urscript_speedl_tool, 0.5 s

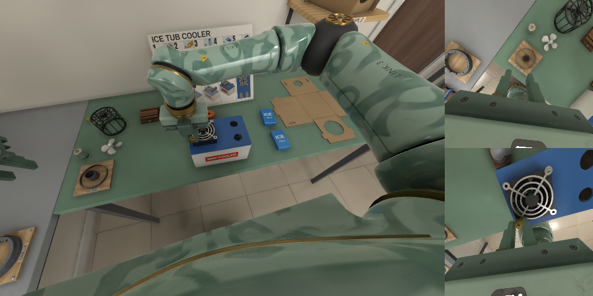R -93 373 263, -1 100 2, 99 1 11, 16. L -458 310 130, -19 95 24, 77 0 64, 32. Base. Camera 521, 0 85 52, 100 0 0

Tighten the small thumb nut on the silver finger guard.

speedl(in_tool([0.000, 0.000, 0.001, 0.00, -0.01, 2.21]), a=5) # right
rq_move(255) # right
speedl(in_tool([0.000, 0.000, 0.000, 0.00, 0.00, 0.00]), a=5) # left
rq_move(181) # left
set_base([0.000, 0.000, 0.000])
